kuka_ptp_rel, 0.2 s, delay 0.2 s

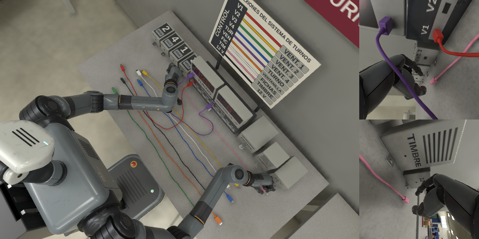R joints 16 36 -26 76 -27 -66 45, 616 -473 867, -2 -70 -72, 94 -25 23, 16, tips 16 24 123, 25 69 125, 6 44 75, -13 40 66. L joints 24 21 -41 75 -35 -85 51, 621 274 869, 1 71 -71, -94 -24 -26, 17, tips 17 -23 123, 26 -69 125, 6 -44 75, -13 -40 67. Torso joints 713. Base. Camera 289 -247 1982, 18 24 -95, 80 -60 0

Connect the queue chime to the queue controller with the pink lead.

R: PTP_REL {A1 0.17, A2 -0.59, A3 -1.05, A4 -2.61, A5 -1.84, A6 1.65, A7 2.11}
R: GRIP(8.0)
R: SET_thumb({thumb_x -0.5, thumb_y 1.4, thumb_z -1.3})
R: SET_index({index_x -1.3, index_y -2.3, index_z -0.9})
L: PTP_REL {A1 -0.07, A2 -0.57, A3 -0.58, A4 -2.33, A5 -0.52, A6 1.24, A7 1.77}
L: GRIP(8.4)
L: SET_thumb({thumb_x 1.0, thumb_y -1.4, thumb_z -1.2})
L: SET_index({index_x 0.6, index_y 2.1, index_z -0.9})
